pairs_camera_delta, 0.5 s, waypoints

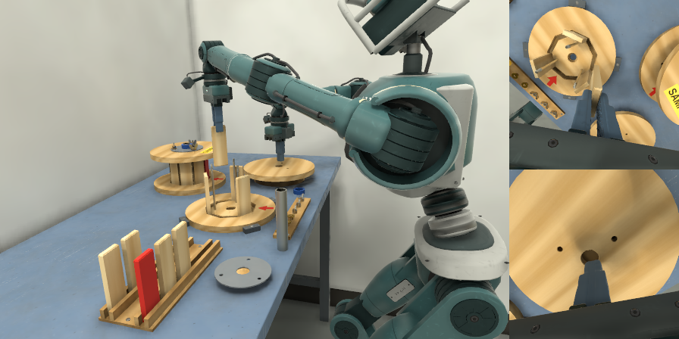R 95 -43 1374, 5 96 28, 73 -23 65, 0. L -105 -122 1091, 5 96 27, -37 -23 90, 9. Base. Camera 424, -5 -96 -28

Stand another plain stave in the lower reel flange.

R: position x=+0 y=+0 z=+0 | L: position x=+4 y=+93 z=+30 rotation rx=+0.2 ry=+0.1 rz=+0.1 grip=-9
